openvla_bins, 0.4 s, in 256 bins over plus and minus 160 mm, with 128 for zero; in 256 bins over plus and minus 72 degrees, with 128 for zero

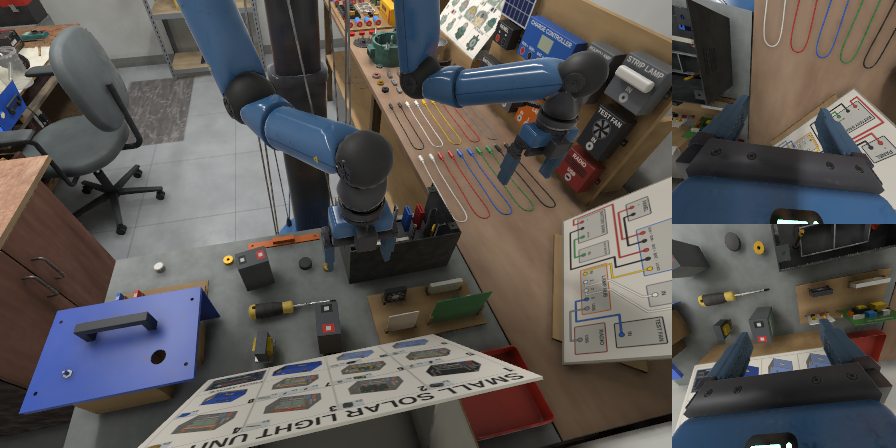R 40 60 601, 1 65 76, 98 -16 12, 94. L 424 -112 736, 1 64 76, 98 -16 12, 94. Base. Camera 726, -1 -64 -76

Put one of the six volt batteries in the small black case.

104 175 146 128 131 131 179 128 128 128 128 128 128 255 128 128 128
